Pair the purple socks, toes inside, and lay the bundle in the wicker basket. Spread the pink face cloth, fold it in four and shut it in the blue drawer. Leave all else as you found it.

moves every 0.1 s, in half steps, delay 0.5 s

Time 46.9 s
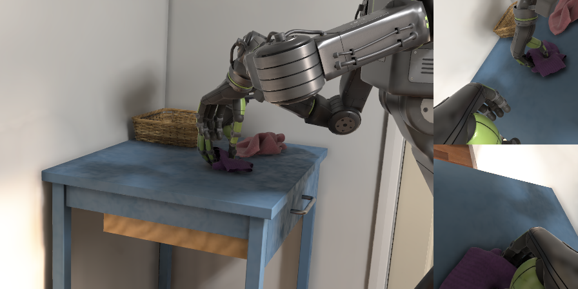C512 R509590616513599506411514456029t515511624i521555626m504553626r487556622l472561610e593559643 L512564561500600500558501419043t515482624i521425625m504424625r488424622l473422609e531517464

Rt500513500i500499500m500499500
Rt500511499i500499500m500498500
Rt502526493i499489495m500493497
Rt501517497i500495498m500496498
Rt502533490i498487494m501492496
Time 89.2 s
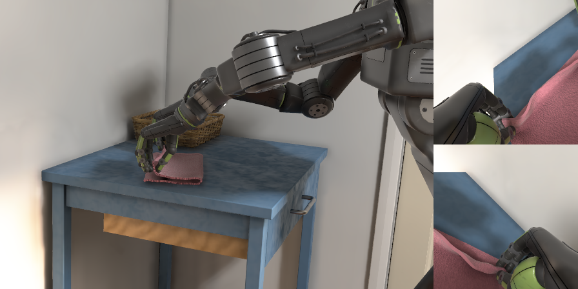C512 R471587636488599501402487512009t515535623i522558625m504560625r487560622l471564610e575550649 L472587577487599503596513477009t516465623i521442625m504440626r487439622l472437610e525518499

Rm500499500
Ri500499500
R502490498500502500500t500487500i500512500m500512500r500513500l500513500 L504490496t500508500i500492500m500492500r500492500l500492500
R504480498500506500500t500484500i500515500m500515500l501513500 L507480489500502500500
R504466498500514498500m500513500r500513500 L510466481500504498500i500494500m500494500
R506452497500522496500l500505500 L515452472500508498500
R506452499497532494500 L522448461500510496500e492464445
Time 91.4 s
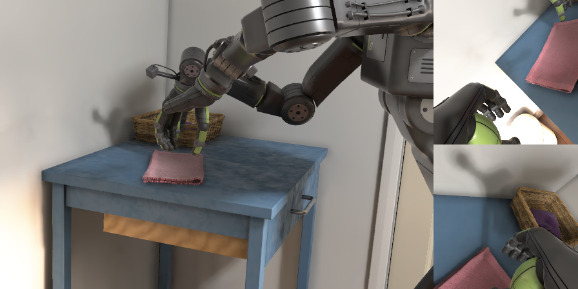C512 R477579635499600491471508595055t515512624i521582625m504582625r487582622l472584610e557551625 L493565537498600501583502444040t515481624i521426625m504426625r488425622l473424609e534496450

R502498500
hold
hold
hold
hold
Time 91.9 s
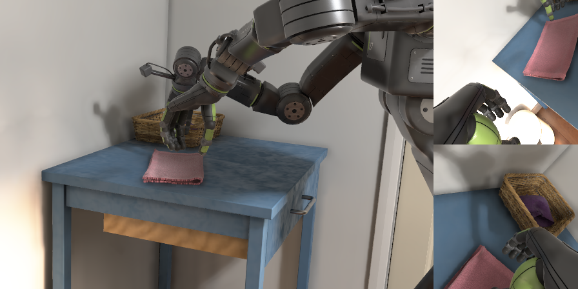C512 R477580636498599489484511598055t515512624i521582625m504582625r487582622l472584610e556551624 L495564533500600500581500441040t515481624i521426625m504426625r488425622l473424609e536495447

R502504502
R504514502500498500500
R510528503
R514540502500496502500
R512540503500496502500
R510532503500496500500
R508520501
R504512500
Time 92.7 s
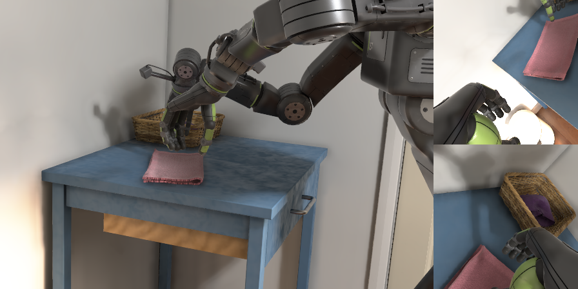C512 R478582636498599489483511598055t515512624i521582625m504582625r487582622l472584610e558552624 L495564533500600500581500441040t515481624i521426625m504426625r488425622l473424609e536495447

R502506500
R502506498500500500500
R502504498t500507500i500495500m500496501r500495500l500496500
R504504498
R504504496i500495500r500495500
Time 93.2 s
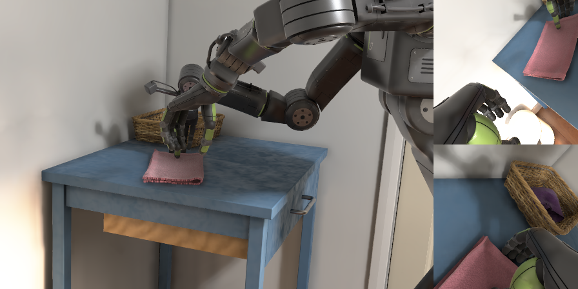C512 R480591636498599489480510597055t515512624i521582625m504581625r487582622l472584610e562555624 L495564533500600500581500441040t515481624i521426625m504426625r488425622l473424609e536495447

Rt500505500i500495500m500495500r500495500l500497500
R503504494i500495500r500495500l500497500
R503504494t500504500i500495500m500495500r500495500l500497500
Rt500504500i500495500m500496501r500495500l500497500
R504502496t500504500i500495500m500496501r500495500l500497500
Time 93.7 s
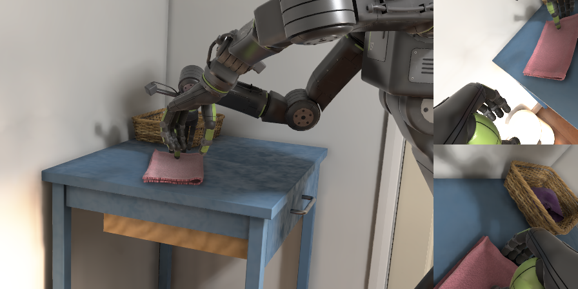C512 R480591636498599490480509598047t515516624i521577625m504579625r487578622l472580610e562555624 L495564533500600500581500441040t515481624i521426625m504426625r488425622l473424609e536495447

R503504494t500505500i500495500m500496501r500495500l500496500
Rt500505500i500495500m500495500r500495500l500496500
R504504496t500506500i500495500m500495500r500495500l500496500
R506504495t500506500i500495500m500495500r500495500l500496500
R504502496t501507500i500495500m500496501r500495500l500495500
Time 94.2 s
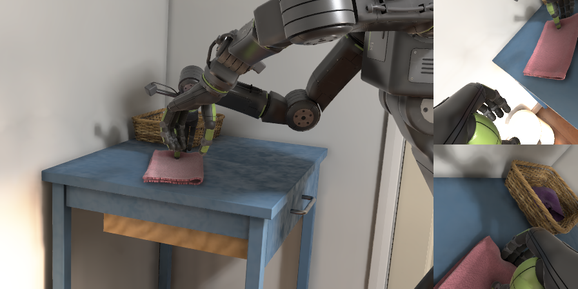C512 R480591636498599490480510597037t515520625i521570625m504573625r487571622l472576610e562555623 L495564533500600500581500441040t515481624i521426625m504426625r488425622l473424609e536495447

R504502498t500507499i500494500m500496500r500495500l500495500
R504504498t500507499i500494500m500495500r500495500l500494500
R504504498t500508500i500494500m500494500r500495500l500494500
Rt500502499i500493499m500495500r500494500l500494500
R504504500i500493499m500494500r500494500l500494500
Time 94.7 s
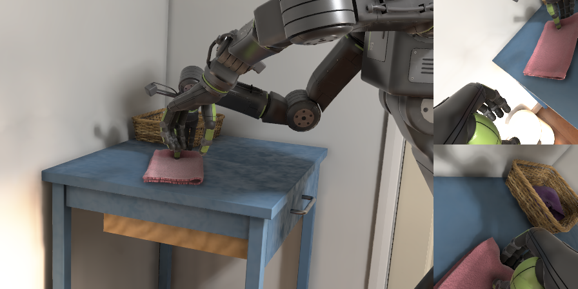C512 R480592634498599489480510597024t515525625i521563626m504566625r487563622l472570610e562555623 L495564532500600500581500441040t515481624i521426625m504426625r488425622l473424609e536495447

R504504498i500493499m500494500r500494500l500494500
Ri500494499m500494500r500494500l500494500
R506504495i500494498m500494499r500495500l500494499
Rm500493499l500494499
Rm500494499l500495500
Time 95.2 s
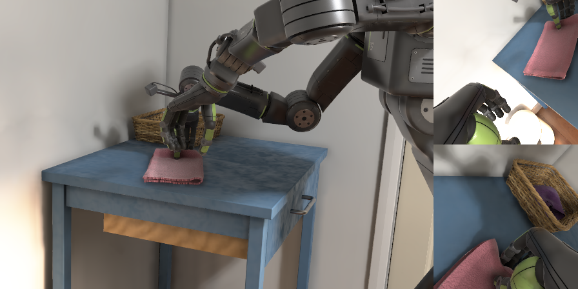C512 R480592634498599489480511597013t514529625i521555626m504559626r487555622l472561610e562555622 L495564532500600500581500441040t515481624i521426625m504426625r488425622l473424609e536495447

Rt501509499m501497499
R504504498t503527492i498487495m501493496
Rt505542481i497479490m501489493
Rt507546476i497475487m501486492
Rt507545476i498474487
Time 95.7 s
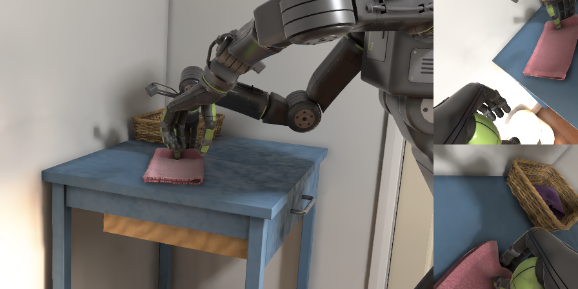C512 R481592633498599489480510597009t514527624i521550625m504551626r487548622l472551609e562555622 L495564533500600500581500441040t515481624i521426625m504426625r488425622l473424609e536495447

Ri497474486m503486493
R502494500500500500500t507545475i496473485
R504486496t507546475m502485492
R505472487m502485492
R504452479
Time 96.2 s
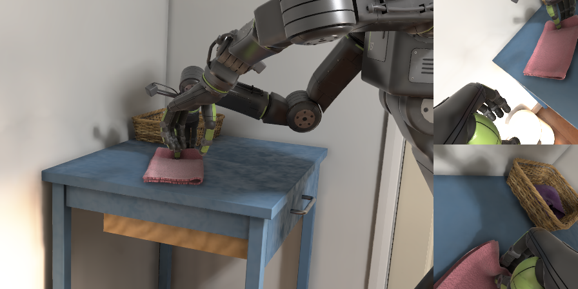C512 R481592633498599489480510597003t514532624i521550625m503550625r487548622l472549610e562555622 L495564532500600500581500441040t515481624i521426625m504426625r488425622l473424609e536495447

R505438469
R505436459498498502500t507546474
R506442451
R506446447498500502500
R504454449e482492466
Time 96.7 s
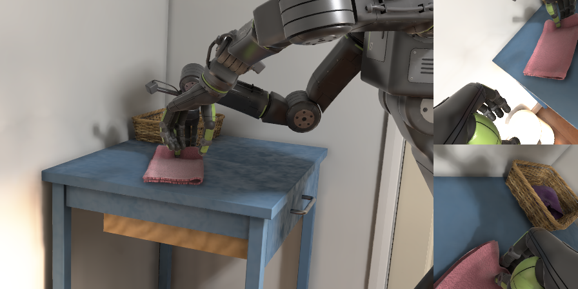C512 R481588631498599489480511597002t515533624i522549625m504549626r487548622l472549610e561555621 L495564533500600500581500441040t515481624i521426625m504426625r488425622l473424609e536495447

R504468465498498500500e489498453
R504482481e495502456
R503494494
R502498500
hold
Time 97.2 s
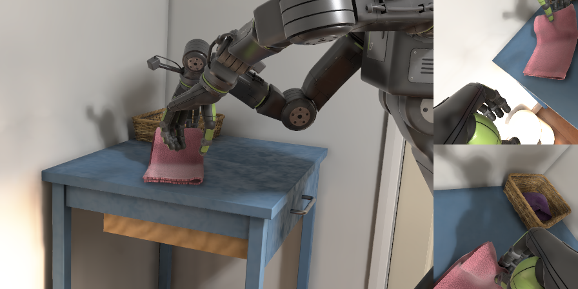C512 R482572618496599488479511597002t515533624i522549625m504549626r487547622l472549610e556553614 L495564533500600500581500441040t515481624i521426625m504426625r488425622l473424609e536495447

hold
hold
hold
R502498484498500502500
R504500463
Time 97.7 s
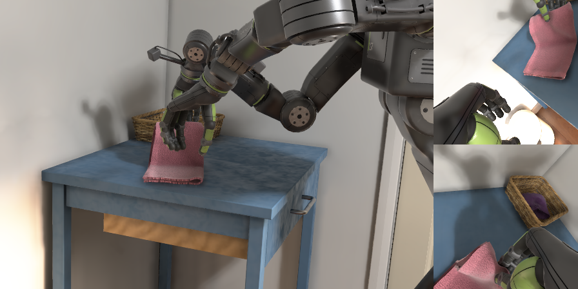C512 R482569614497599487478512597002t515533624i522549625m504549626r487547622l472549610e556553609 L495564533500600500581500441040t515481624i521426625m504426625r488425622l473424609e536495447

R505504439498500502500
R507510425496500504500
R508520427e509504473
R505532439498498502500e506502495
R504542451e503502508
R505546457496500502500t506545476i496474486e501502512
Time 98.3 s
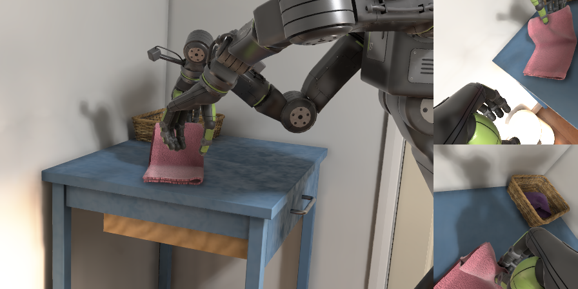C512 R482569609495599486478512597002t515533624i522549625m504549626r487547622l472549610e556554604 L495564533500600500581500441040t515481624i521426625m504426625r488425622l473424609e536495447

R504542461t504535484i497484492m500494495r500505500l499505500e501502510
R503532470t501512496i499503499m500509499r500511500l498514501e499500506
R502518482t500493500i499517500m500515500r499519500l500520500e495498507
R503506494t500490500i499519500m501518500r500513500e495496509
Rt500487500i499517498m501516499r501509499
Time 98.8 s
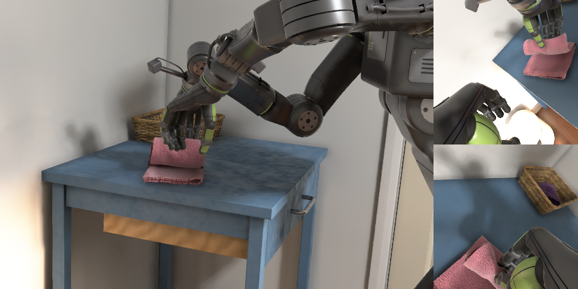C512 R483578591493599485477514596002t515532624i522549625m504549626r487547622l472549609e558555602 L495564532500600500581500441040t515481624i521426625m504426625r488425622l473424609e536495447

Rt500494500i500507499m500507499r501506500l501504499
Rt500499501i500501500m500501500
Rt500501501i500498501r500503500
Rt500504500i500501500m500501500r500498500l500498500
Rt501513497i500496499m500497499r500496500l500497500
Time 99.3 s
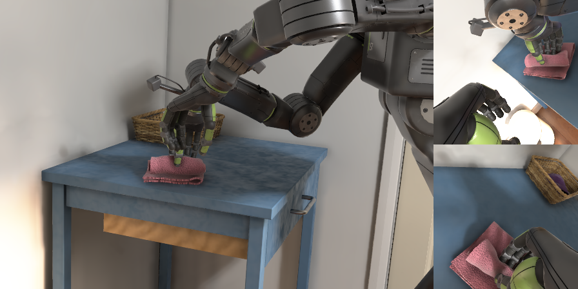C512 R483585585492598483477515596025t515527624i521567626m504566626r487565622l472569610e558555603 L495564532500600500581500441040t515481624i521426625m504426625r488425622l473424609e536495447

Rt501518496i500493499m500496499l500497500
Rt501512497i500495499
Rt500503500i500498500r500498500l500498500
R502500504t500497501r500498500l500497500
Rt500495502i500501501m500500501r500498500
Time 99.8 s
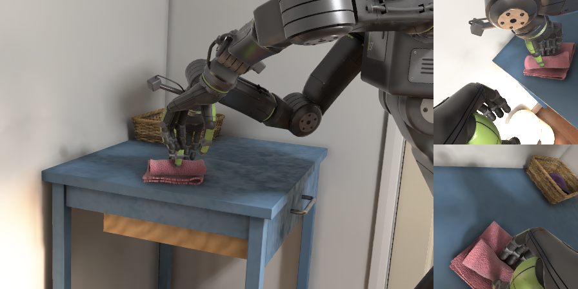C512 R483585585493598483477515596030t515525624i521571625m504570625r487568622l472570609e558555603 L495564532500600500581500441040t515481624i521426625m504426625r488425622l473424609e536495447

R502498502r500498500
Rt500497501i500501500l500499500
Rm500499500r500498500l500498500
hold
R504494496t500498500i500501500m499500500r500501500l500500501 Lt500510500i500490500m500490500r500490500l500490500
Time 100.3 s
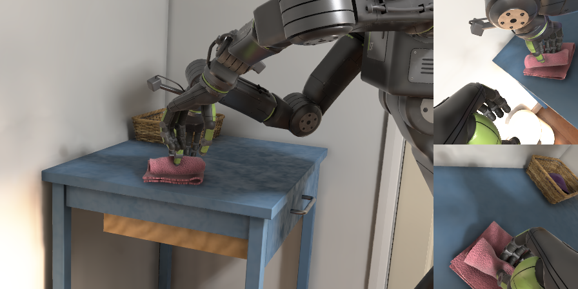C512 R484585585493598483477515596014t516537622i521565624m504566624r487564622l472566609e558555603 L495564532500600500581500441040t515481624i521426625m504426625r488425622l473424609e536495447

R505488487500498500500t499493501i500504501m500504500r500506500l500506501
R507474477t499488501i500507501m500507500r500511500l500511500e486490500
R511454471500498502500t500488500m500507500r500511500l501510500e501496454
R519444486500490500500t500492500i500504500m500505500l500507499e526510425 L501498506l500499500
R532450512502478498500e538518447 L499500512500498500500
R544462547504466500500e543528505 L496502521500494498500
R553478576506452499500l500501500e546534567 L491502529500492498500
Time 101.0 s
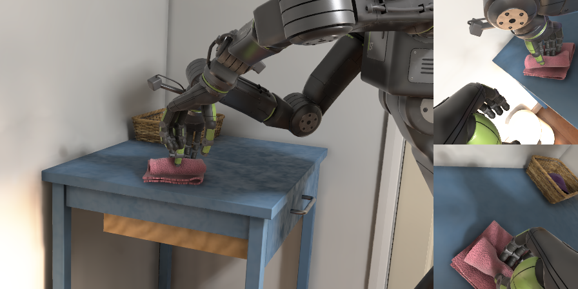C512 R484583583493598483476515596025t515529624i521569625m504568625r487566622l472567610e557554603 L495564532500600500581500441057t515489624i521417625m504417625r488416622l473415609e536495447

R561488592506444499500e550534607 L490504535498492500500
R563490593506442499500e559526612 L490504533498490500500
R563488589508440501500e564512620 L489504531500490500500
R564488587508440501500e571498629 L489504529500492500500
R564488587506442501500e581484632 L491504529500492498500
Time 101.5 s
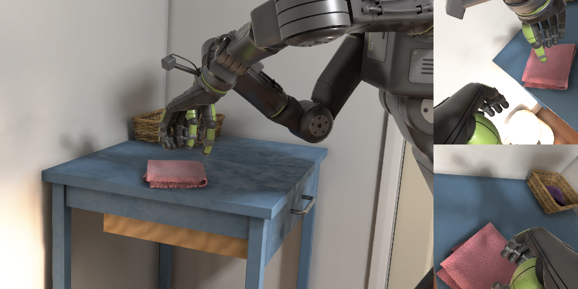C512 R492571586496599484457513589040t515519624i521574626m504574625r487575622l472576609e567560599 L494565535501600500582500443060t515491624i521416625m504416625r488415622l472413609e533496451

R565488589506442503500e594474622 L489504529500490498500
R565488589506442503500 L489504531500490500500
R564490587504442504500 L491504531498492500500
R562488586502442504500 L489504529498492500500
R562488582503444506500 L489506529500490498500
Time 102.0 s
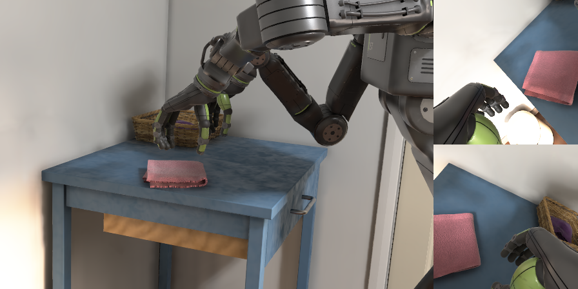C512 R509568611503600491416507554041t515519624i521574626m504575625r487575622l473577609e586562633 L490566544502600500587498450060t515491624i521416625m504416625r488415622l472413609e528498460

R552488569503454506500 L485508542500486498500
R535490546502468504500 L477512559500482498500
R519494526502482502500 L468518576500478498500e482516603
R509498509 L464522589500474498500e488518620
R504498502500498500500 L463522597500472498500e499520631
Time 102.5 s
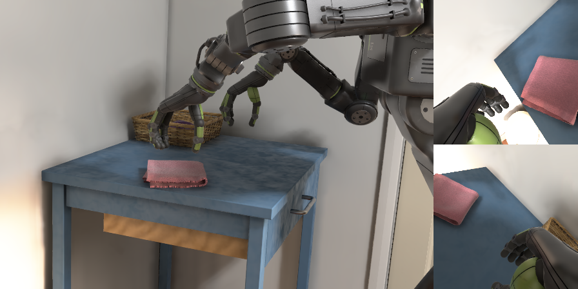C512 R526565636502600498400502502041t515519624i521574626m504575625r487575622l473577609e617548658 L487568553503600499591497458060t515491624i521416625m504416625r488415622l472413609e524500471

L463520597500470498500e516534637
L469516582500474498500e528542624
L481514559500482498500e533540595
L489508531500490500500
hold
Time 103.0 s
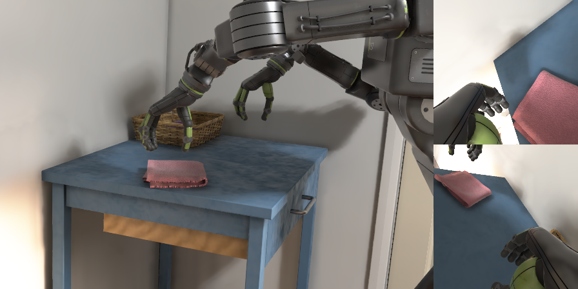C512 R532564646500600500402500480041t515519624i521574626m504575625r487575622l473577609e625544660 L479573573506600499597493477060t515491624i521416625m504416625r488415622l472413609e521505499

R502498496 L498498498500498502500
hold
hold
hold
hold
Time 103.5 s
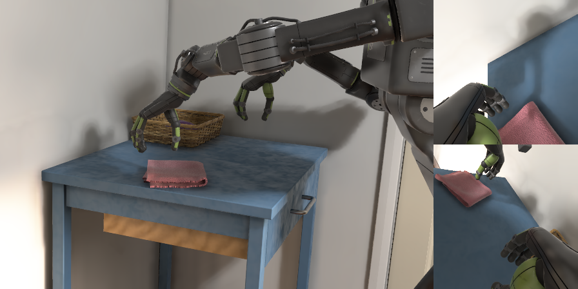C512 R533564646500600500402499480041t515519624i521574626m504575625r487575622l473577609e625544660 L473577590509600499599491495060t515491624i521416625m504416625r488415622l472413609e527512520

R502498496
hold
hold
hold
L501504494500498500500
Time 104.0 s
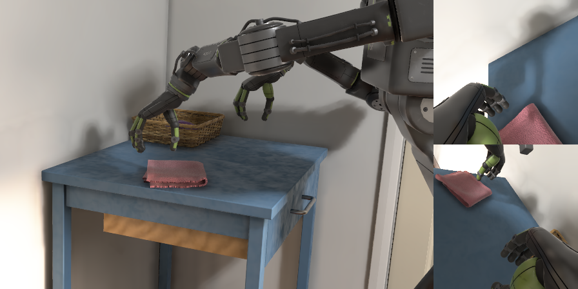C512 R533564646500600500402500480041t515519624i521574626m504575625r487575622l473577609e625544660 L472578590509600499600491496060t515491624i521416625m504416625r488415622l472413609e527513521

L500516486502496500500
L499530476502492500500
L499546470500488498500
L499548472500488498500
L500540484
L501526492
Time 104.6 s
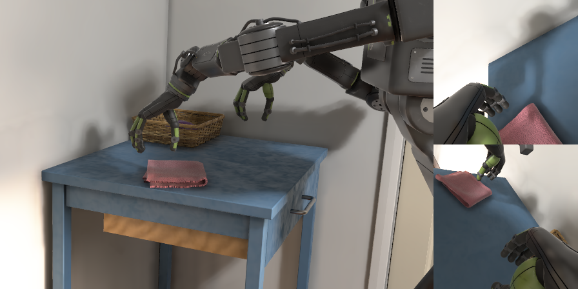C512 R532564645500600500402500480041t515519624i521574626m504575625r487575622l473577609e625544660 L472579590509600499600491496060t515491624i521416625m504416625r488415622l472413609e527514520

L504512498500498500500
L502506496
hold
L504502498t500494500i500505500m500505500r500505500l500506500
hold
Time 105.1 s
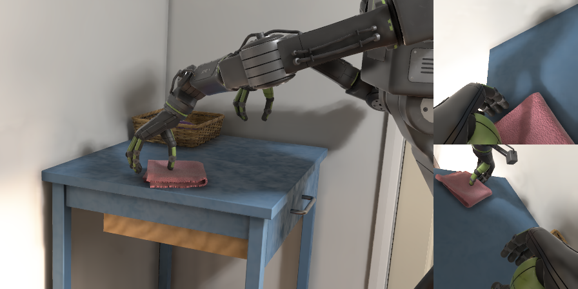C512 R532564645500600500402500480041t515519624i521574626m504575625r487575622l473577609e625544660 L472590584510599501599490504060t515491624i521416625m504416625r488415622l472413609e529519520

R502498498 L506502497i500505500m500505500r500505500l500506500
L506502497t500495500i500505500m500505500r500505500l500506500
L504502498500500502500t500495500i500505500m500505500r500505500l500506500
L504502496t501500500i500505500m500505500r500505500l500506500
L506502495i500505500m500505500r500505500l500506500
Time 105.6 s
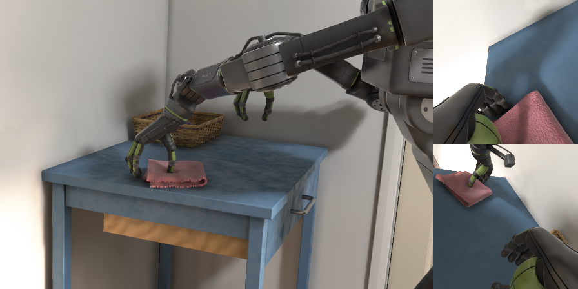C512 R533564645500600500402500480041t515519624i521574626m504575625r487575622l473577609e625544660 L472591584510599501599490505057t515490624i521419625m504418625r488418622l473417609e529520520

Li500505500m500505500r500505500l500505500
L506504497i500505500m500505500r500505500l500505500
Li500505500m500505500r500505500l500505500
L508504497i500505500m500505500r500505500l500505500
Li500505500m500505500r500505500l500505500
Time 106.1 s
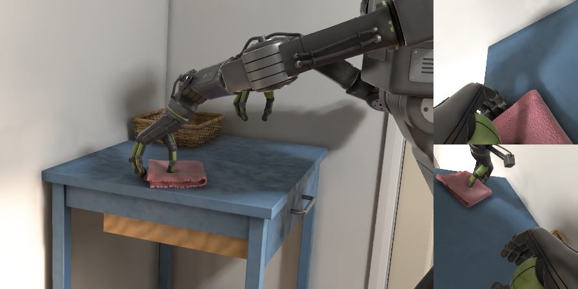C512 R533564645500600500402500480041t515519624i521574626m504575625r487575622l473577609e625544660 L472591584510599501599490505047t515488624i521426625m504426625r488425622l472426609e529520519

L508502499i500505500m500505500r500505500l500505500
L508502499i500505500m500505500r500505500l500505500
L508504499t500502501i500505500m500505500r500505500l500505500
Li500505500m500505500r500505500l500505500
L508504497i500505500m500505500r500505500l500505500
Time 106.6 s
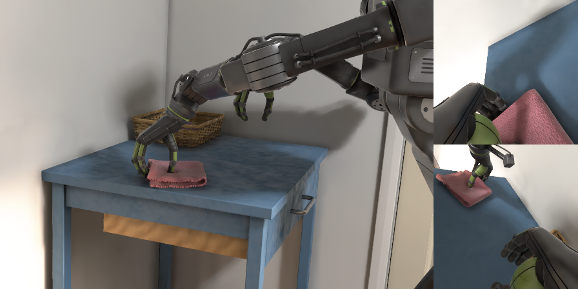C512 R533564645500600500402500480041t515519624i521574626m504575625r487575622l473577609e625544660 L473591584510600501599490505038t515486624i521434625m504434625r488433622l472434609e529520519

L508504497i500506500m500505500r500505500l500505500
L508504499i500506500m500505500r500505500l501505500
L508504499i500506500m500506500r500505500l501505500
L510504499i500506499m500506500r500505500l500505500
Li500507498m500506499r500506500
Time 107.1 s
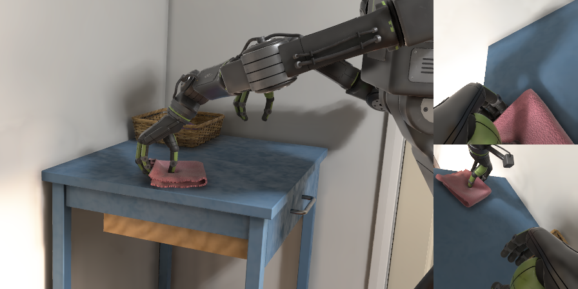C512 R533564645500600500402500480041t515519624i521574626m504575625r487575622l473577609e625544660 L474591584510600501599490505029t515485624i521441626m504441625r488441622l472442609e529520518

L508504497t500485499i500506498m500503498r500506500l500502500
L508504497t502467493i498513494m500506496
Lt504452483i497520489m501510494
L504504496t506451479i498523487m501512494r500501499
L502504496m501512494
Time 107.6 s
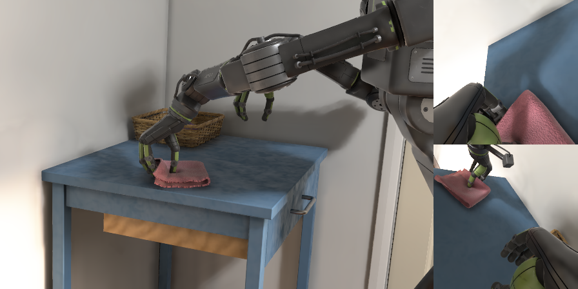C512 R533564645500600500402500480041t515519624i521574626m504575625r487575622l473577609e625544660 L474591584510600501599490505023t515487625i521450626m504449626r488448622l472450609e529520518

Lt506455479m500513494
Lt506454478
Lt506453477
L504494498500500500500
L506484497500500498500t506452477
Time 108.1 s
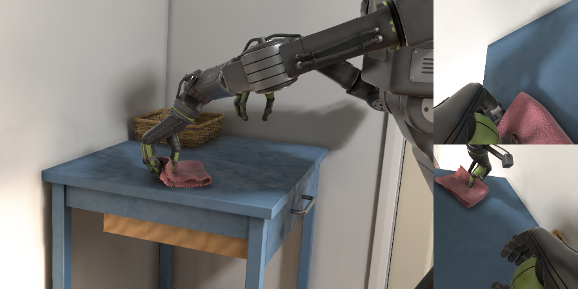C512 R533564645499600500402499480041t515519624i521574626m504575625r487575622l473577609e625544660 L475591584510600501599490505007t515475624i520455624m505453624r488453622l472451609e529520518

L512470499499500494500
L518448500501500492500
L528430501501500492500
L544422501501500490500
L554418500501500490500e484466480
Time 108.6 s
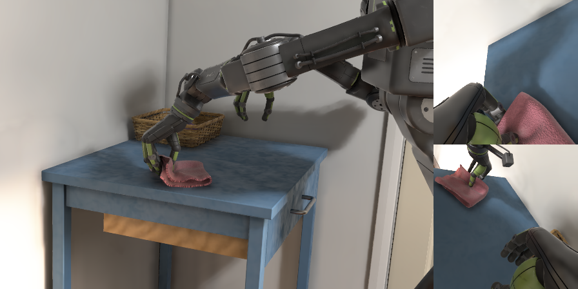C512 R533564645500600500402500480041t515519624i521574626m504575625r487575622l473577609e625544660 L476589584511599501599489505006t515474624i521454624m505453625r488453622l472451609e528520517

L564416501501500490500e486464481
L561424501499500492500e491470489
L546442501499500494500t506452476e492470499
L528466501499500494500e494474501
L512484499
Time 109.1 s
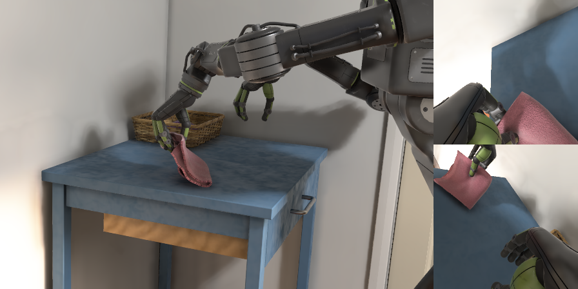C512 R533564645500600500402500480041t515519624i521574626m504575625r487575622l473577609e625544660 L485572585518598502598482505005t515474624i521454624m505453625r488453622l472451609e524513511

hold
hold
hold
hold
hold
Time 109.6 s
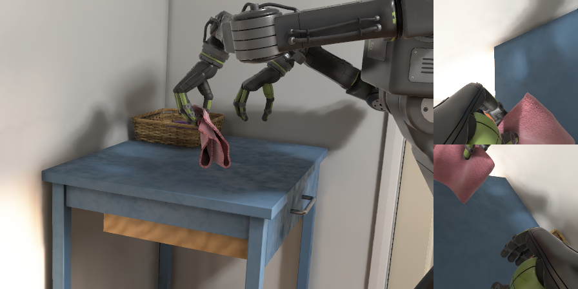C512 R533564645500600500402500480041t515519624i521574626m504575625r487575622l473577609e625544660 L495559585523597501597477505005t515474624i521454624m505453625r488453622l472451609e522506509

hold
hold
hold
hold
L504498498
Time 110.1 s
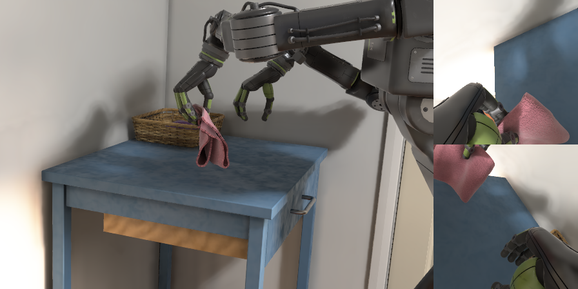C512 R533564645500600500402500480041t515519624i521574626m504575625r487575622l473577609e625544660 L495559585523597501597477505005t515474624i521454624m505453625r488453622l472451609e522506509

hold
L502498498
hold
hold
hold
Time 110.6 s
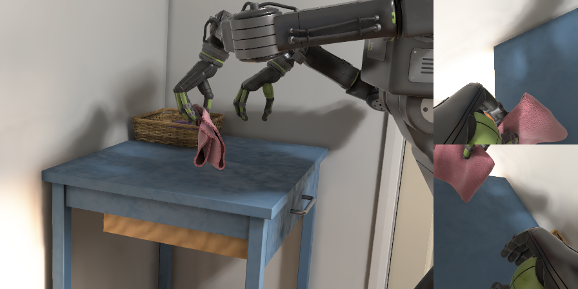C512 R533564645500600500402500480041t515519624i521574626m504575625r487575622l473577609e625544660 L495559585523597501597477505005t515474624i521454624m505453625r488453622l472451609e522506509

hold
hold
hold
hold
hold
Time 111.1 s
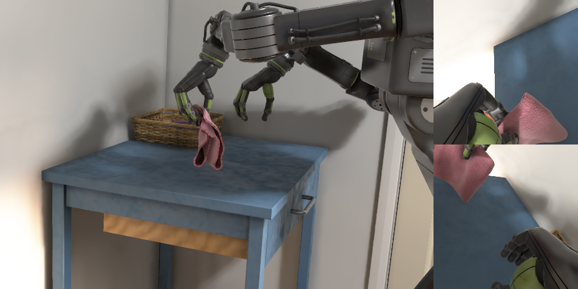C512 R533564645500600500402500480041t515519624i521574626m504575625r487575622l473577609e625544660 L495559585523597501597477505005t515474624i521454624m505453625r488453622l472451609e522506509

hold
hold
B499500499
B492502496
B481505491
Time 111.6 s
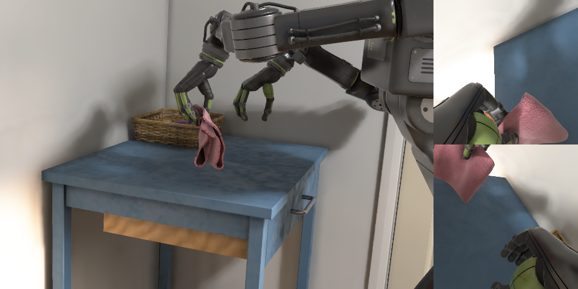C512 R533564645500600500402500480041t515519624i521574626m504575625r487575622l473577609e625544660 L495559585523597501597477505005t515474624i521454624m505453625r488453622l472451609e522506509

B469508485
B458510480
B449512476
B443514472
B440516470
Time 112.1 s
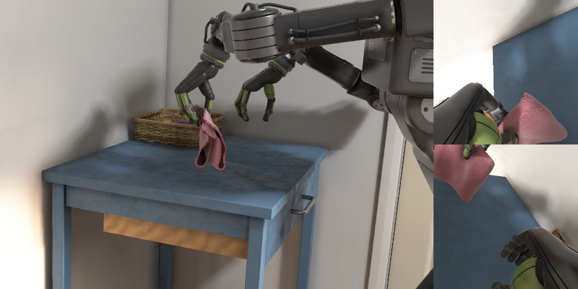C512 R536565646500600500402500481041t515519624i521574626m504575625r487575622l473577609e630544658 L498560586524597501597476504005t515474624i521454624m505453625r488453622l472451609e525506509

B440516471
L497500497502500498500 B443515472
B448513474
B455511478
B465509483
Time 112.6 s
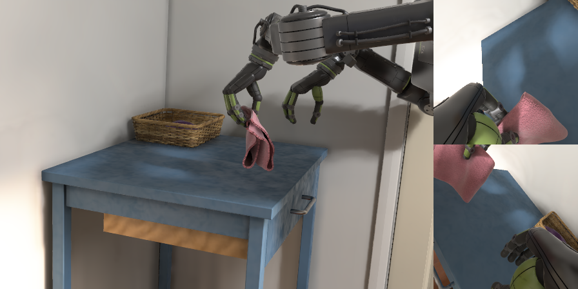C512 R575564643499600500400499491041t515519624i521574626m504575625r487575622l473577609e668544647 L531559587523597498597477494005t516474624i521454624m505453625r488453622l472451609e549506509

B477506488
B489503494
hold
hold
hold
